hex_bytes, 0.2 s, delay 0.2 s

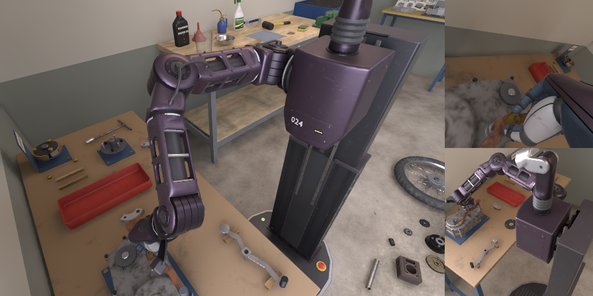R -170 525 239, 0 100 -5, -94 2 34, 8, tips 13 25 105, 13 54 106, 5 36 62, -8 33 54, -18 33 49. Base. Camera 1490, -1 66 75, 100 1 0

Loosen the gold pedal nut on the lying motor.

8067F47FA8007FA8BDFA17FD80B7FC8047DF801800800800800800800800800800800800800
